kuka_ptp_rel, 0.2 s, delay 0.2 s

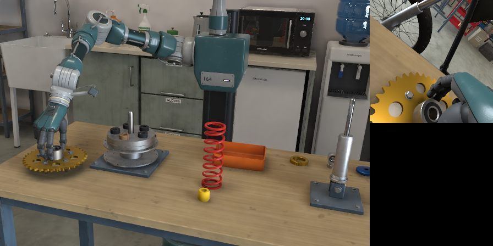R joints -62 132 36 74 104 -29 23, 681 -355 54, 1 0 -100, 100 -1 1, 57, tips 15 11 125, 24 83 126, 6 83 126, -10 40 66, -21 40 59. Torso joints 578. Camera 1642 285 539, -91 -24 -33, -26 96 3

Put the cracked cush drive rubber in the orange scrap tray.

PTP_REL {A1 1.67, A2 -0.91, A3 1.69, A4 0.14, A5 1.80, A6 -2.76, A7 -3.71}
